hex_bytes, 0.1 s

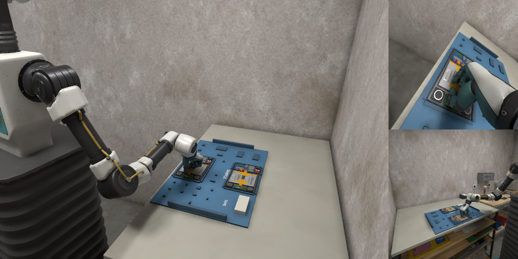R -27 669 1044, -11 99 5, 37 0 93, 4, tips 17 33 106, 18 61 108, 6 43 72, -10 40 64, -21 39 58. Base. Camera 682, 0 40 91, 100 0 0

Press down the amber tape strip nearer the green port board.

8017FC7EC800800800E678007E68007FC8138008007FF80E800800800800800800800800800
